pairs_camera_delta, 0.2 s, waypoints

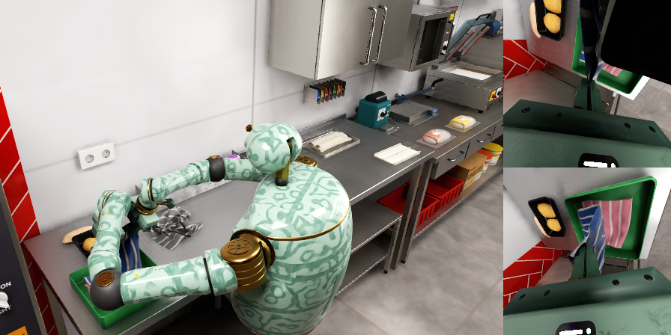R -389 209 1388, -45 68 59, 59 71 -37, 1. L -469 241 1328, -38 66 65, 59 71 -37, 3. Base. Camera 1105, 3 -88 -48

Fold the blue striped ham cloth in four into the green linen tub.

R: position x=+8 y=+14 z=-3 rotation rx=-1.3 ry=+0.6 rz=-1.2 grip=-1 | L: position x=+8 y=+13 z=-3 rotation rx=-1.4 ry=+0.4 rz=-0.7 grip=+3 | base forward=+0 left=+0 turn_left=+0.0
